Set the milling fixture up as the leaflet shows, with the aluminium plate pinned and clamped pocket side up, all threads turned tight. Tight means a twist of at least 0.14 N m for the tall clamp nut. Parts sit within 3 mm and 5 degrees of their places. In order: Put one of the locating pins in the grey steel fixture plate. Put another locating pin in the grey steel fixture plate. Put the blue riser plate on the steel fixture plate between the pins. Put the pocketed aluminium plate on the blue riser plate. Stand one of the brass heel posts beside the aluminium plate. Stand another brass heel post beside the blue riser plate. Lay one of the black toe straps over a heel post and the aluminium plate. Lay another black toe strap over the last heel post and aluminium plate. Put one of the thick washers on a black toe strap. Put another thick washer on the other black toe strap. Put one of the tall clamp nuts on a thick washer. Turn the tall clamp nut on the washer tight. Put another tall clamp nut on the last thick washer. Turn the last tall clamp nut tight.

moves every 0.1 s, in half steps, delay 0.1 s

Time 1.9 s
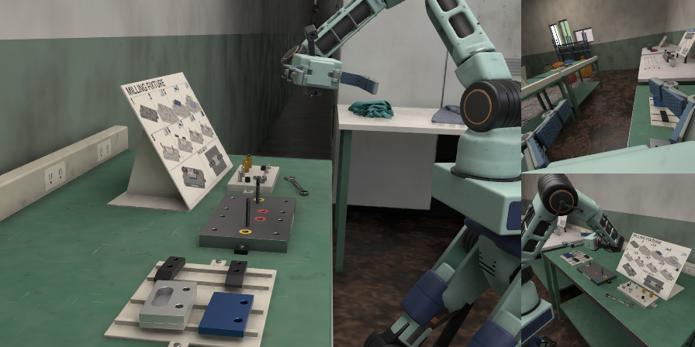C514 R537523520520507402403489479138e593464593

hold
B500502498
B500507492
B499513484
B499519476
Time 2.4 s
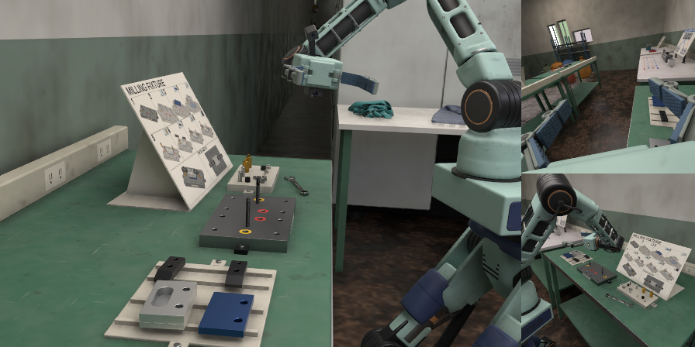C514 R537523520518507402402489481138e593464592

B499525469
B500529464
B500532461
B499534458
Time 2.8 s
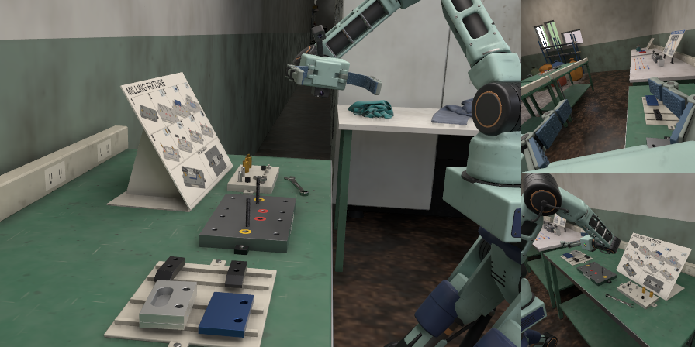C514 R538523518509507401401489491138e600464585

B499534457
B499533458
B499531462
B499528466
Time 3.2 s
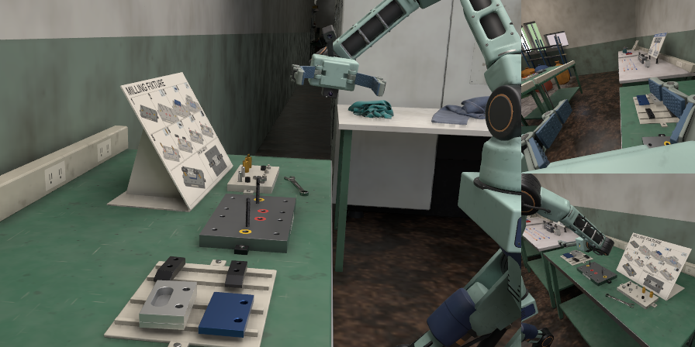C514 R538523516496507400401489503138e608464574

B500523472
B500518477
B500512485
B500505494
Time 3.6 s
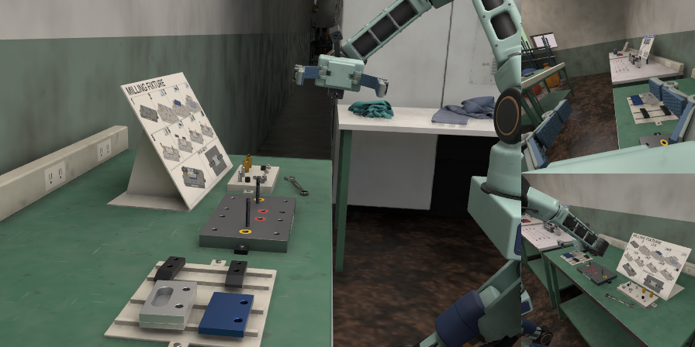C514 R538523514488507401401489511138e613464566

hold
hold
hold
hold
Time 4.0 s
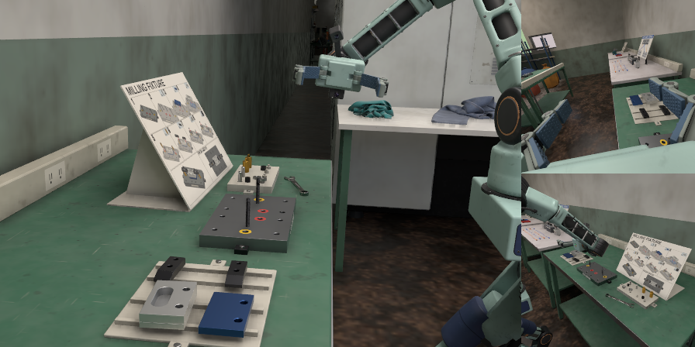C514 R538523514487507401401489512138e614464565

R492506514512494519460
R481510529527486539460
R476512537531480549460
R474514539534476554460
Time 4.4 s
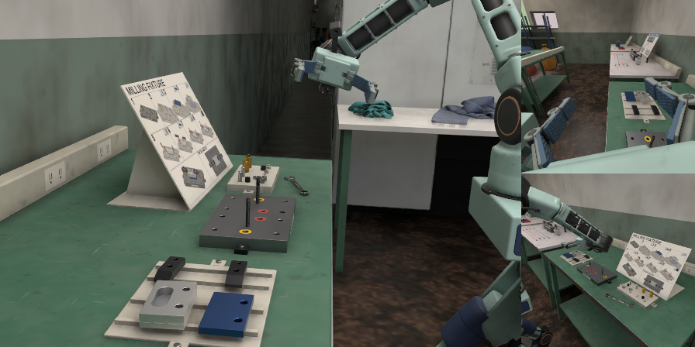C514 R535524518492518402405469502122e612465565

R474516539534474554460
R474514539531472554460
R476514540530470553460
R476516540530468553460e485514510
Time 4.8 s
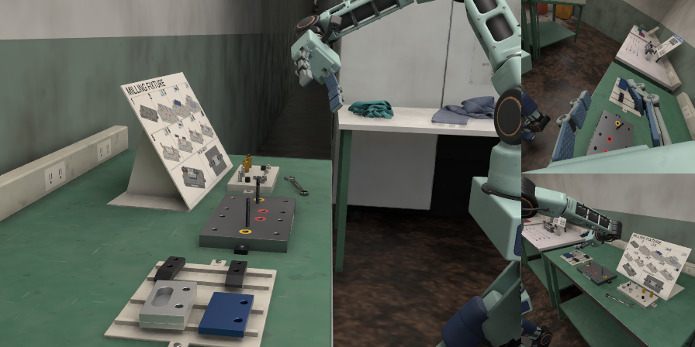C514 R530527526500537407424440476072e608467567

R476514537528464552469
R476514540528462552500
R476514537528462549500
R476514537527460547500
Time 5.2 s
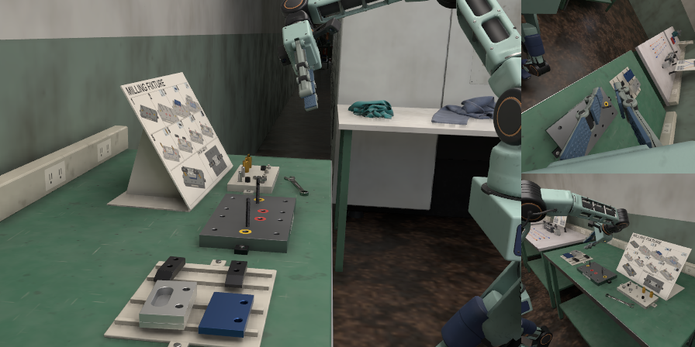C514 R524531536505560420468425442026e604470568

R474514539527456547500
R474514539525454546500
R476514537525454543500
R474514539527452542500
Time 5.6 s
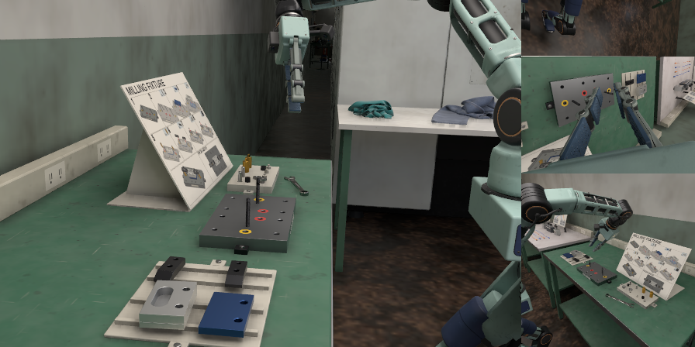C514 R519534545506576435517435425026e600472568

R476512540528450540500
R477512539527448539500e497504503
R477514536526448536500
R474514539526446536500
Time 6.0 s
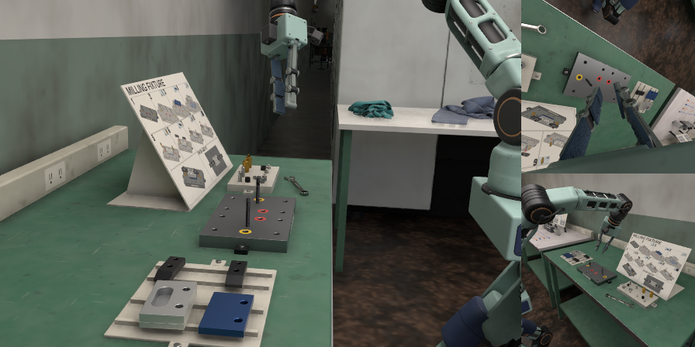C514 R513537553502588453561462431026e598473568

R473512538528446535500
R474512539529446530500
R476512537529444527500
R476512537531442529500
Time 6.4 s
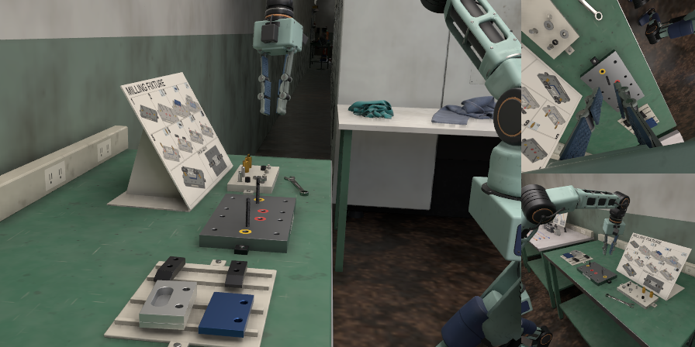C514 R508540562496596473591493459026e598473568

R476512537530444526500
R476512540533442523500e512502508
R476512537533442520500
R476512537532444519500
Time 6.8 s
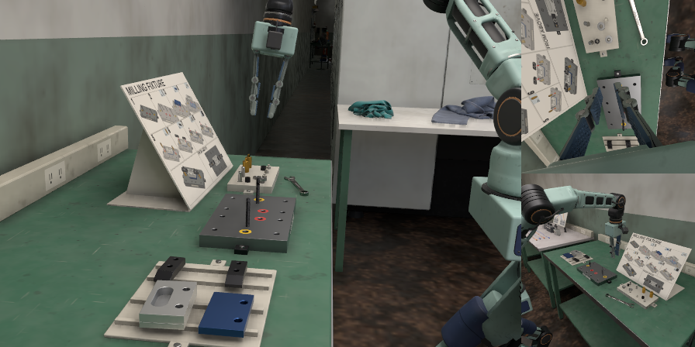C514 R502542570486599492599515503026e600473569

R476514537533442517500
R474520539536442515500
R474524539539442514500
R477528536537444513500
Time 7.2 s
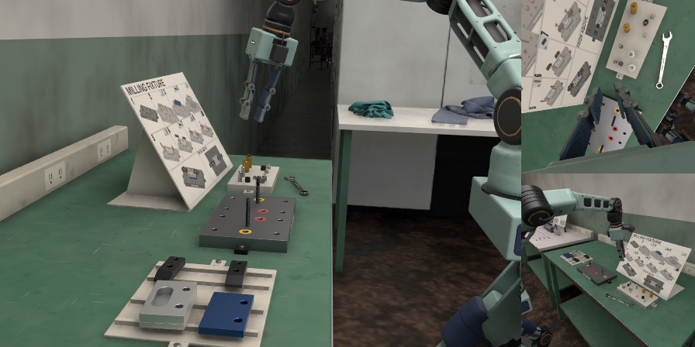C514 R497546579474596508585518550026e602473571

R478540537539444512500e515514519
R477554536538448509500e510520521
R482574527530462506500e501522520
R491584516518478504500e492524517
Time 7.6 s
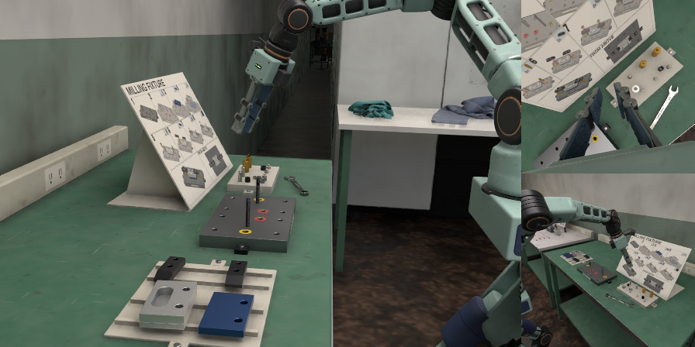C514 R492554586463590520559506581026e605476575

R496570507
R499550501501498501500
R500524500500500500500
hold
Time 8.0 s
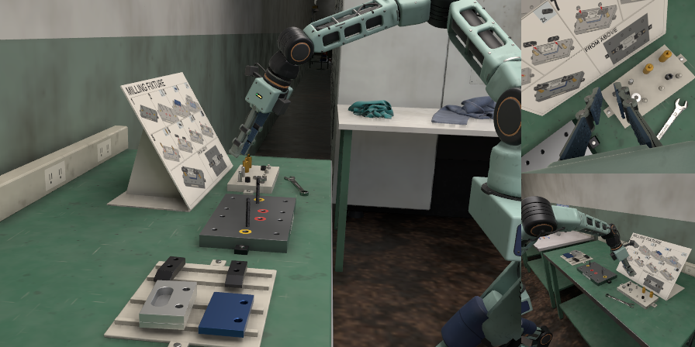C514 R491569588459588524550500587026e603480578

R501500501
hold
R500502500
R500510503
R500520506
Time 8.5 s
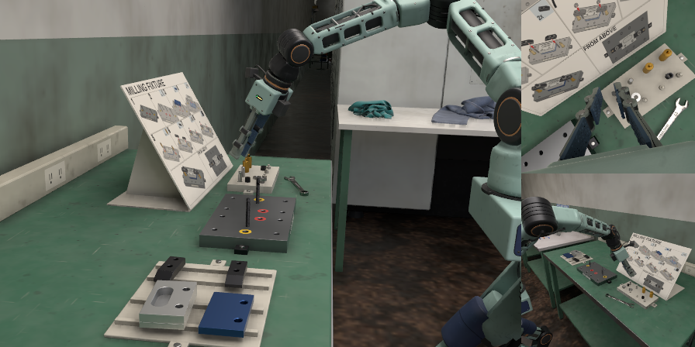C514 R491571588459588524550500587026e602481578

R500530508
R500536508501500499500
R500538506
R500536503
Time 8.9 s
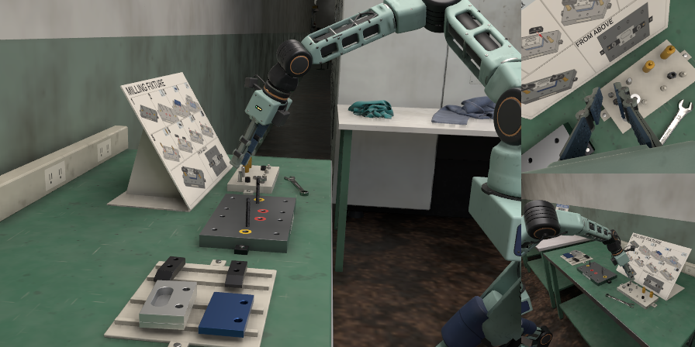C514 R491577590460588524550499587026e601483579

R501528501
R500518500e499512507
R501510499
hold
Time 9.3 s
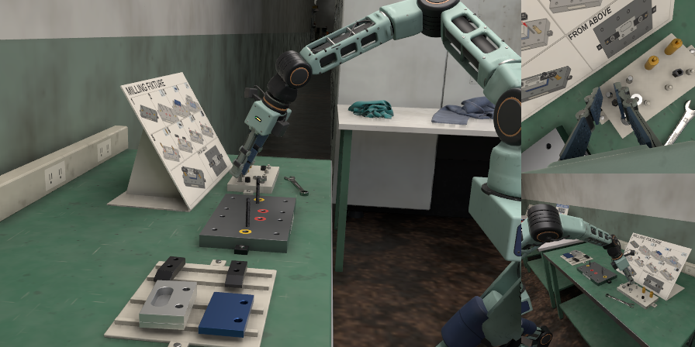C514 R491583590460588524550499587026e599486580

hold
hold
R497500500500500500474
R496500499
hold
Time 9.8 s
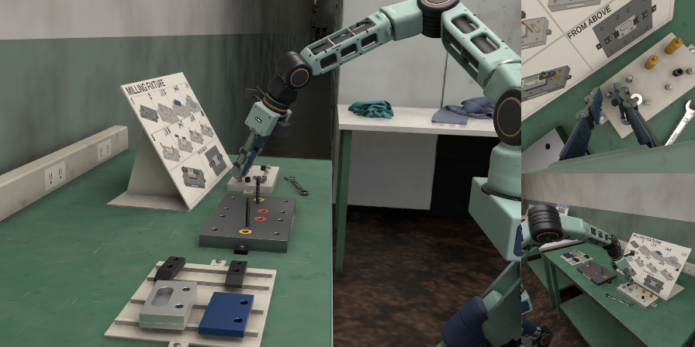C514 R491583590460588524550499587024e599486580

hold
hold
hold
hold
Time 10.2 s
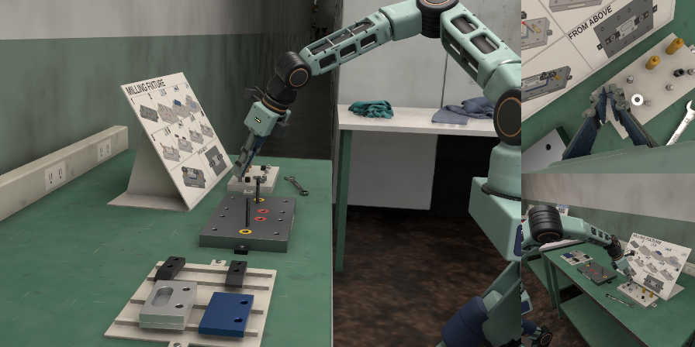C514 R491583590460588524550499587009e599486580

hold
R500482500
R501460499
R501434496
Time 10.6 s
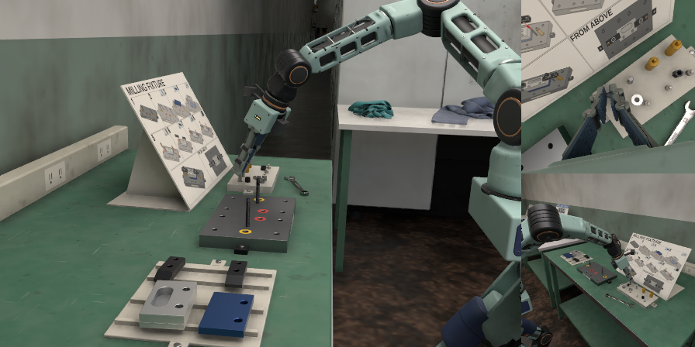C514 R491580590459588524550499587009e599485580

R501416490
R506412464499498499500e522462480
R511426433500496500500e519460474
R516456408500496500500e512458467
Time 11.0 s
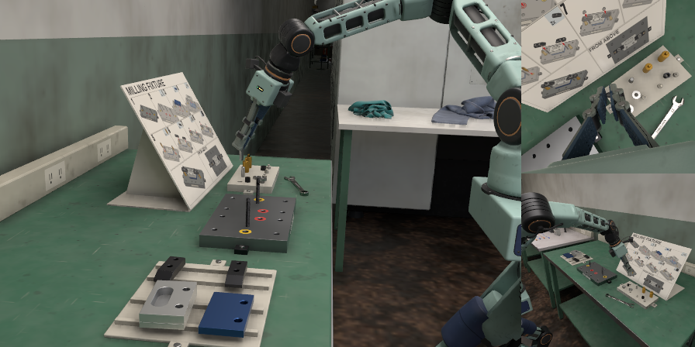C514 R492563584459588523549500587009e603478576

R518484393500494500500e502462463
R518498388499494499500e496466463
R519500386499494499500e492470462
R519500389499494499500e489472462
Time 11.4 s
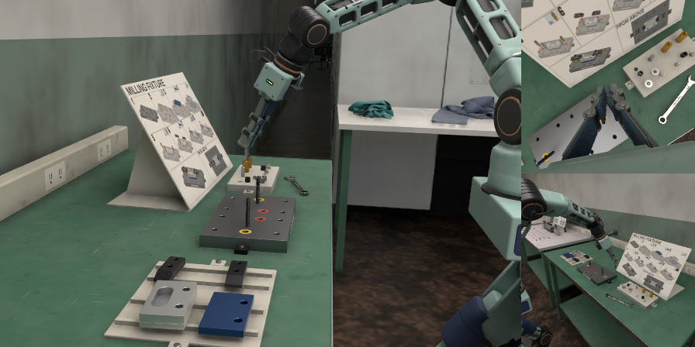C514 R495559564458588522546499589009e605469568

R519502386499494499500e488474461
R519502386499494499500e483476459
R519504386497494500500e480480460
R519512389497494500500e472484460
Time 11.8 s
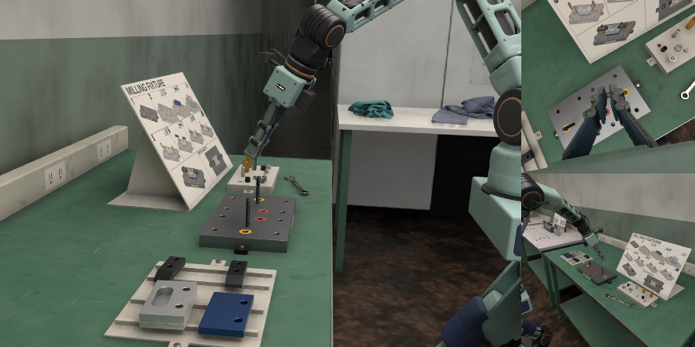C514 R499559536457588520542500591009e602463558

R518526396500494500500e464490463
R511550428
R506566459
R502558483
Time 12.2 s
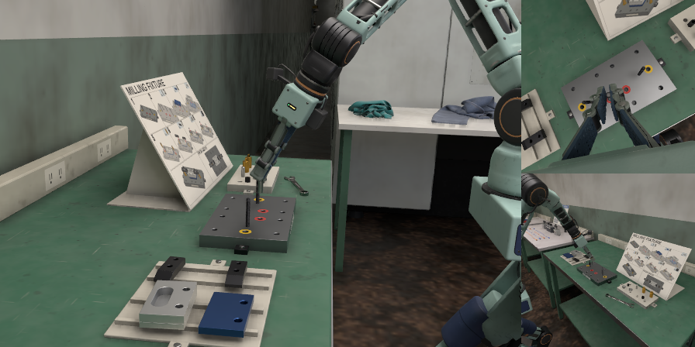C514 R502565518456588520539499592009e594460550

R501540496
R501520501
hold
R500500500
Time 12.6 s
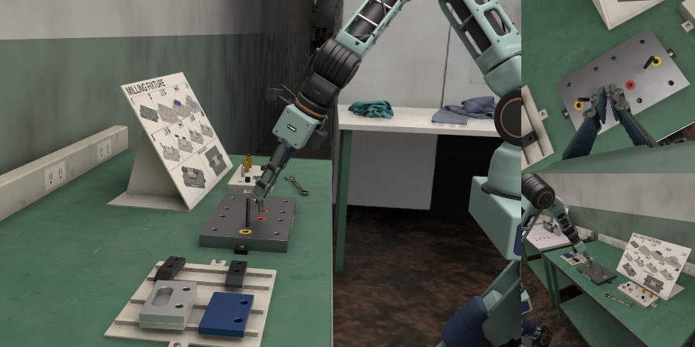C514 R502574516456588519539500592009e588463549

hold
hold
R500504500
R500508500
R499510499
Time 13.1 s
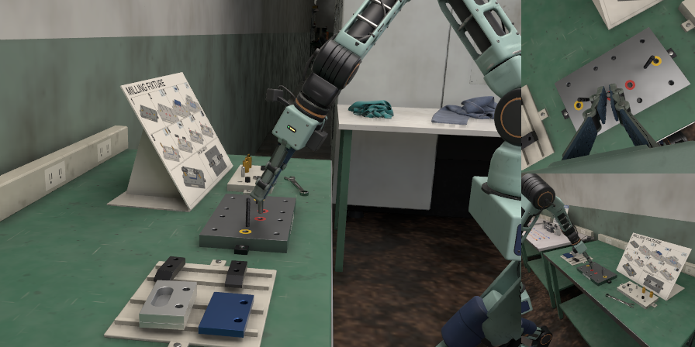C514 R502575516456588519539500592009e588463549

R499510499
R500508500
R500506500
R500508500
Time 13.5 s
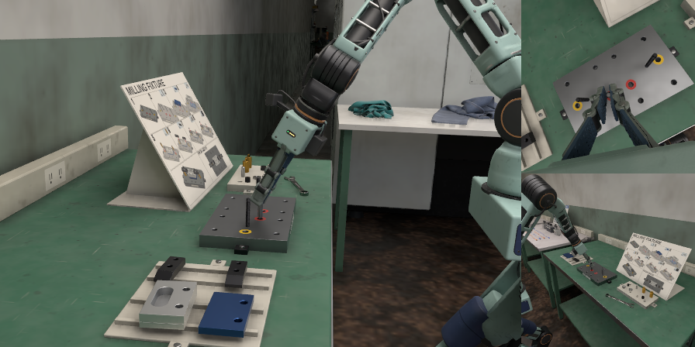C514 R502577515456588519539500592009e586464549

R500510500
R500510500
R500510500e493510507
R500510500
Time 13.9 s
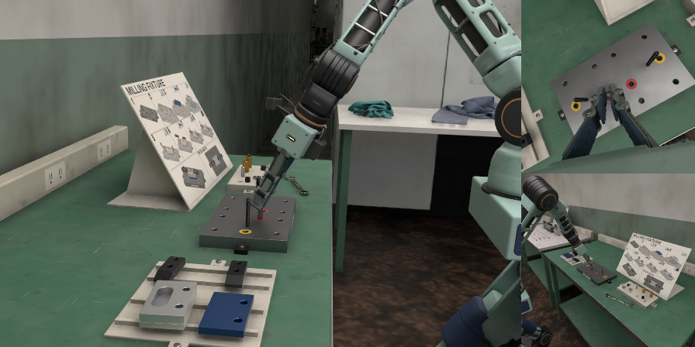C514 R502579515456588519539500592009e585465550

R500510500
R500510500
R500510500
hold
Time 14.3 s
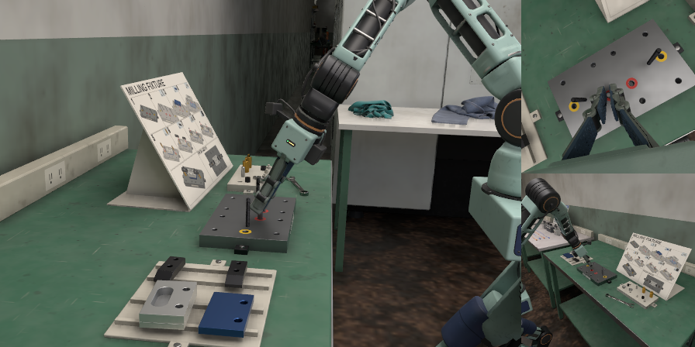C514 R502581515456588519539500592009e584467551

hold
R500504500499500499517
hold
hold
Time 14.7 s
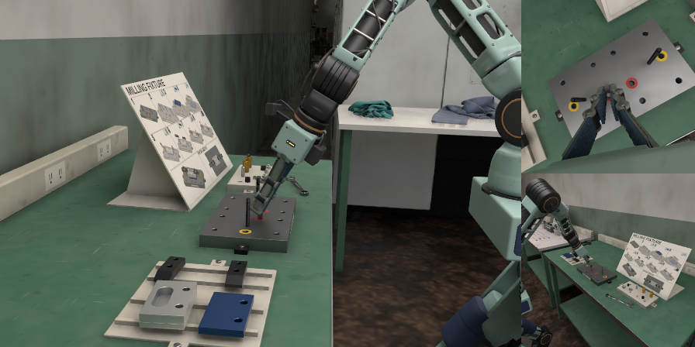C514 R502582515457588518539500592012e583467551

hold
R500496500
R500478500
R499456504
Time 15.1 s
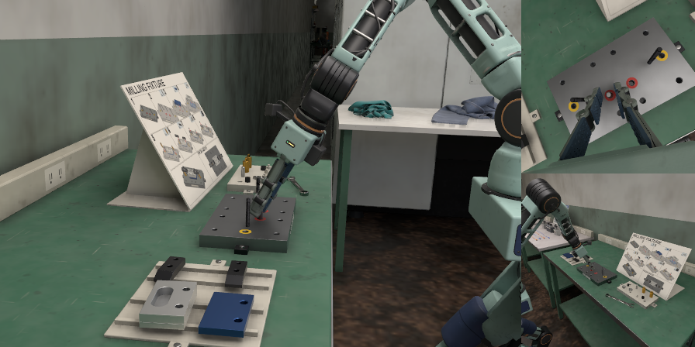C514 R502581515457588518539500592026e583467551

R498436526
R493428551501504499500e557478513
R488452585501506499500e549494530
R483480614500508500500e539508540
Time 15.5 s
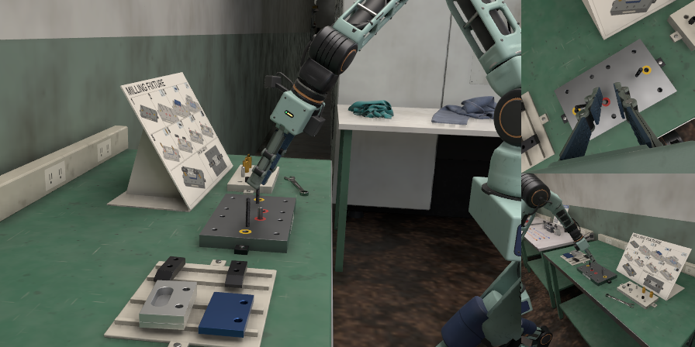C514 R501567523457588520541500591026e593462551

R482496624500510500500e530516544
R485498626501510501500e525520543
R485500624501510501500e522522540
R484500625501510501500e518524539
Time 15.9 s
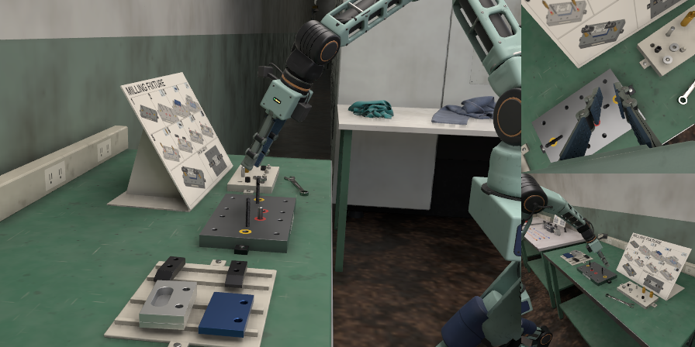C514 R498566550459588522547500588026e600465561

R484500628501510501500e514528541
R484500625501510501500e510530539
R484500625501510501500e505534538
R484504625501510501500e502538538
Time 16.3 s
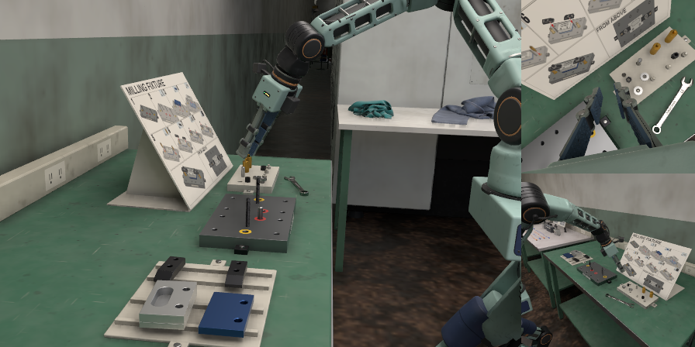C514 R495566578460588525553500585026e603471570

R485516609e498540534
R488530591501504501500e494540530
R492536555e494532521
R496534524e493520513
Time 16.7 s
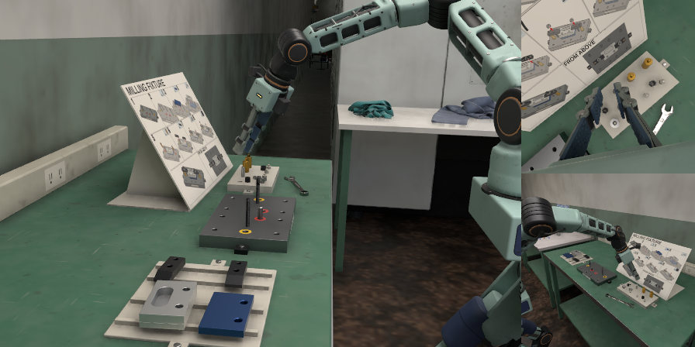C514 R492571601461588527557500582026e603481578

R497520506
R500506500
hold
hold
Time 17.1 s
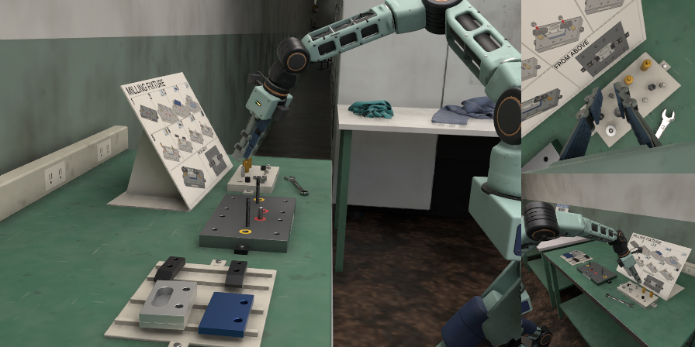C514 R492575602461588527557500582026e602484580

R500510500
R500520500
R501528499
R501530499
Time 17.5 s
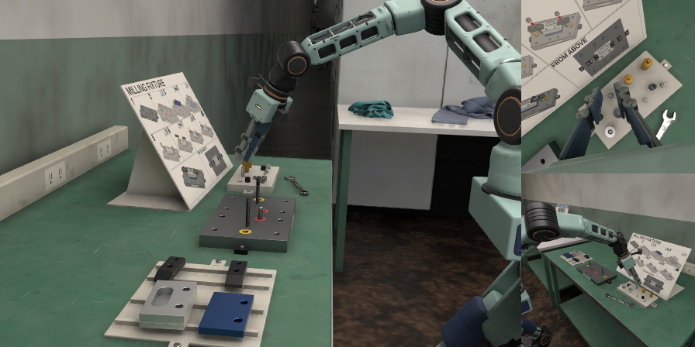C514 R492577602461588528557499582026e602484580

R500526500
R500518500
R501512499
R500504500501500501500
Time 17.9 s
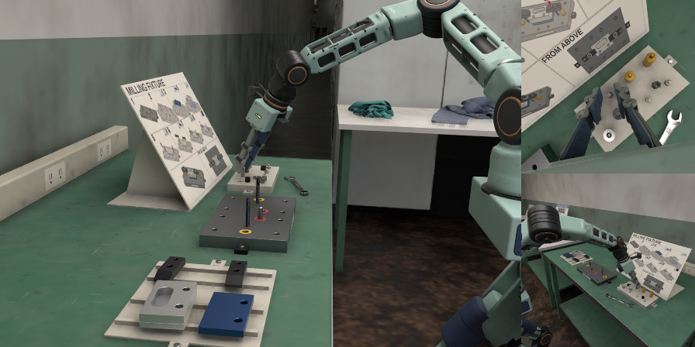C514 R492583602461588527557500582026e600486581

hold
hold
R501500501500500500474
hold
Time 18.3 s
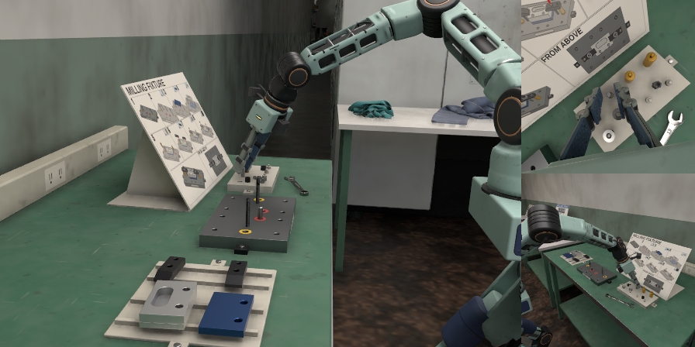C514 R492583602460587528557499582026e600486581

hold
R499498501
hold
hold
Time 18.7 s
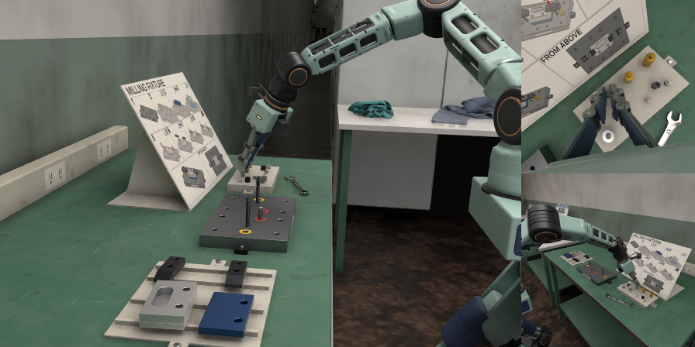C514 R492583603460587528557499582009e600486581

R500500500
hold
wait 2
R500482500
R500458500
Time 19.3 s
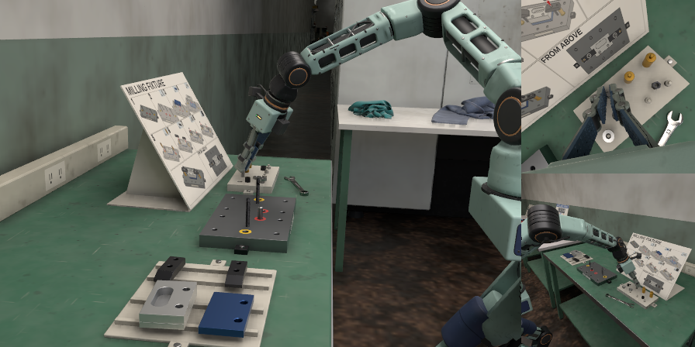C514 R492583602460587528557499582009e600486581

R500432497e517480491
R503416489e521472487
R509414462499498499500e521460475
R512424432e519450466
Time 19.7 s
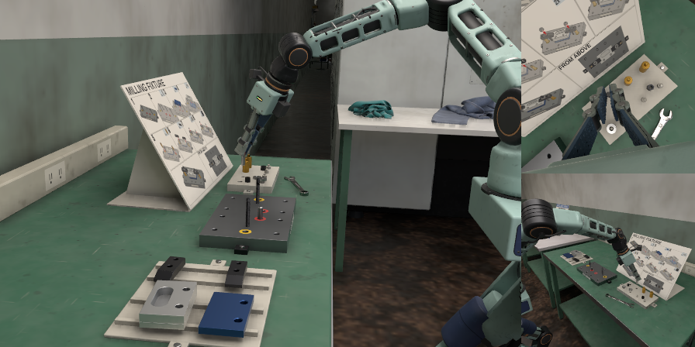C514 R493569602460587528557499582009e604481578

R514454406501496499500e513452460
R517482389500494500500e507456457
R518498385e503460459
R519502383499496499500e497464459
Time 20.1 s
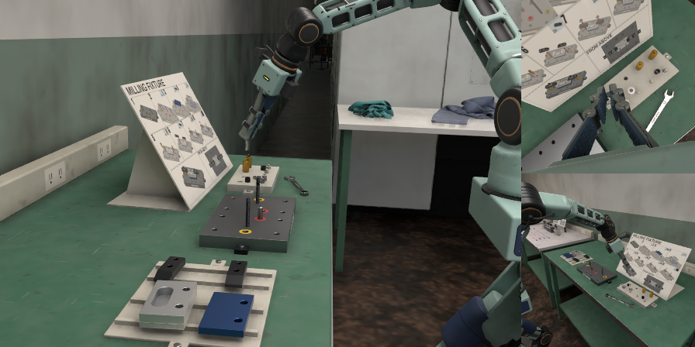C514 R496558582459587527554499584009e607470570

R519502386499494499500e495468459
R518502388499494499500e492470459
R519502383499494499500e489472456
R519504386499496499500e485476455
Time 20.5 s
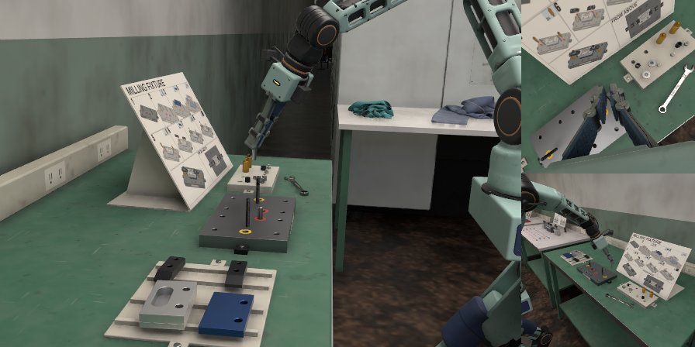C514 R500558557458587525551500586009e606462560

R518516391499496499500e478484460
R518532396499496499500e466492466
R511556428e456504480
R506572464e450516497
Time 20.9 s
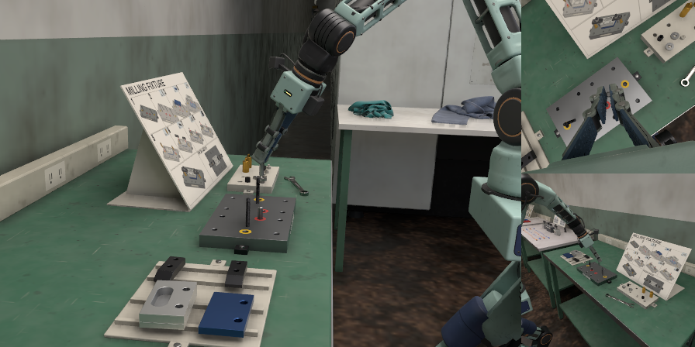C514 R503562533458587524549499587009e601458550

R501562487e462520508
R501542496
R501520499500498500500
hold
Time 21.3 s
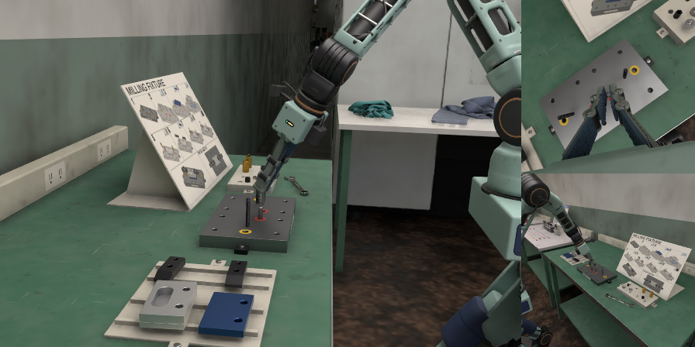C514 R504574528458588524548499588009e592462550

hold
hold
hold
R499504501
R500508503
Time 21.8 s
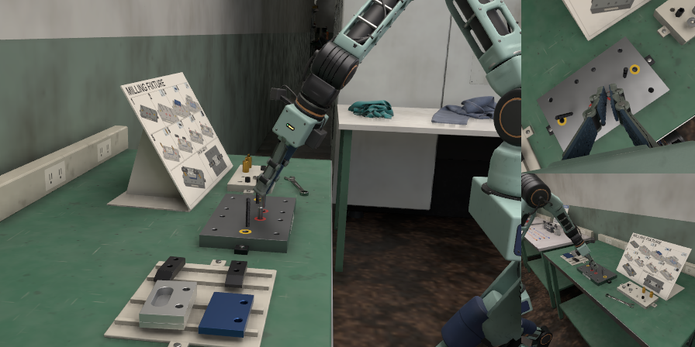C514 R504576528458588524548499588009e592462550

R500508500
R501506499
R500508500
R501510501
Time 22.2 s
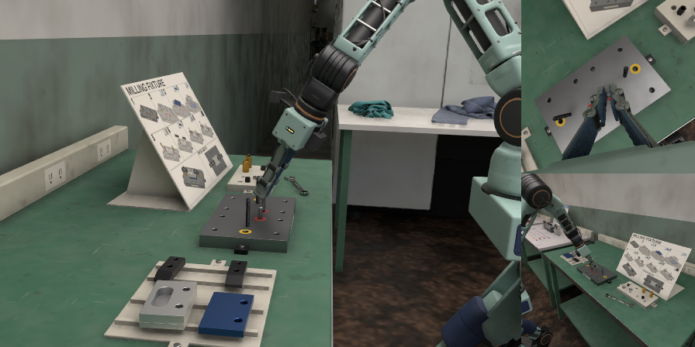C514 R504577528458587524548499588009e591462551

R500510500
R500508500
R500510500
R500510500
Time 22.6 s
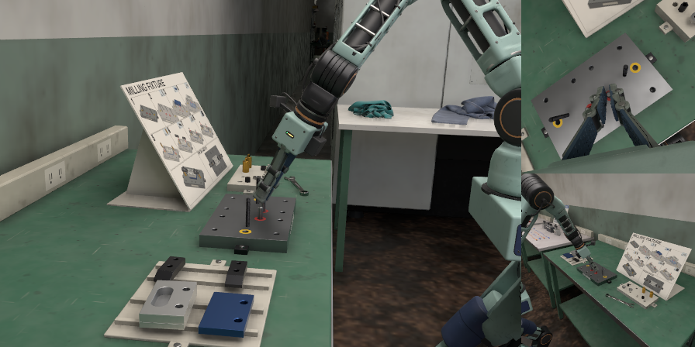C514 R504579528458588524548499588009e590463551

R500510500
R500510500
hold
hold
